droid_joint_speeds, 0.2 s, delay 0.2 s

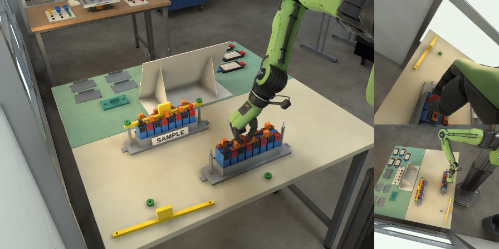R joints -60 76 129 -42 74, 245 -347 180, -13 -6 -99, 99 0 -13, 4, tips 16 32 124, 17 57 125, 7 45 62, -10 43 56. Torso joints 921. Base. Camera 652 396 879, -23 -77 -60, -95 31 -4

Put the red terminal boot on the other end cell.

[0.01, -0.01, 0.00, 0.00, -0.01, 1.00, 0.000, 0.000, 0.000, 0.000, 0.000, 0.000, 0.000, 0.000, 0.000, 0.000, 0.000, 0.000, 0.000, 0.000, 0.000, -0.46]
